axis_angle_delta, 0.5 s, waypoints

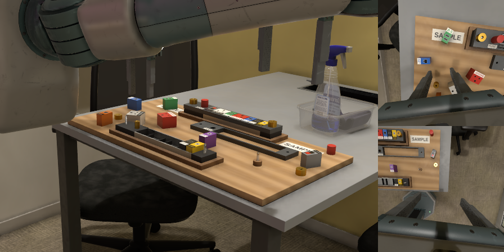R 483 -309 289, 0 0 -100, 0 -100 0, 128. L 568 368 93, 0 -1 -100, 37 -93 1, 58. Camera -299 -988 497, 59 75 -30, 79 -61 2

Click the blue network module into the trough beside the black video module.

right position: 0.0 0.0 0.0; rotation: 0.55 0.83 -0.06 0.1
left position: 1.8 6.6 -2.5; rotation: 0.02 -0.05 -1.00 11.1
